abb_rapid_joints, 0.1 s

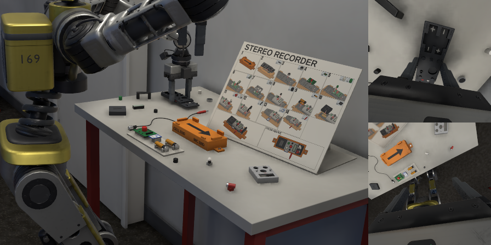R joints 129 45 -93 120 -54 98 -104, 308 -147 326, 0 0 -100, 0 -100 0, 110. L joints 96 57 -122 78 -80 64 -58, 481 401 23, 0 0 -100, 97 24 0, 55. Torso joints 391. Base. Camera -181 -1461 615, 32 89 -33, 94 -33 4
T_ROB_R: MoveAbsJ [128.7,45.2,-92.7,119.6,-53.9,97.8,-103.7], vmax, fine, tool0;
T_ROB_R: g_MoveTo 110.0;
T_ROB_L: MoveAbsJ [96.2,57.1,-122.4,78.1,-80.3,64.0,-58.3], vmax, fine, tool0;
T_ROB_L: g_MoveTo 55.4;
Set_torso [391.3];
Set_base [0.0,0.0,0.0];

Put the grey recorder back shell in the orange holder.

T_ROB_R: MoveAbsJ [128.7,45.3,-92.6,119.6,-53.9,97.8,-103.7], vmax, fine, tool0;
T_ROB_L: MoveAbsJ [99.5,58.2,-121.8,81.5,-80.9,67.1,-56.0], vmax, fine, tool0;
T_ROB_L: g_MoveTo 46.0;
Set_base [-0.1,0.0,0.0];
